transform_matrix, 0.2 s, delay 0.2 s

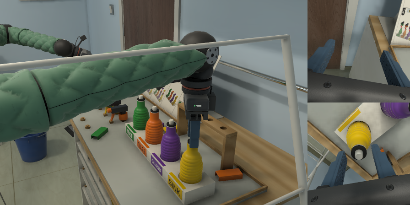R 918 -393 164, 0 0 -100, 17 99 0, 43. L 658 484 141, 91 11 -41, 12 -99 0, 78. Base. Camera 752 -969 498, 11 92 -38, 99 -12 0
right matrix: -0.986 0.166 0.002 0.918 0.166 0.986 -0.001 -0.393 -0.002 -0.001 -1.000 0.164; gripper: 0.043
left matrix: 0.403 0.119 0.907 0.658 0.049 -0.993 0.109 0.484 0.914 0.000 -0.406 0.141; gripper: 0.078
base: 0.000 0.000 0.000

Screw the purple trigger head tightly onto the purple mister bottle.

right matrix: -0.996 0.094 0.000 0.899 0.094 0.996 0.002 -0.348 0.001 0.002 -1.000 0.217; gripper: 0.044
left matrix: 0.404 0.119 0.907 0.678 0.050 -0.993 0.109 0.443 0.913 0.001 -0.407 0.116
base: 0.000 0.000 0.001
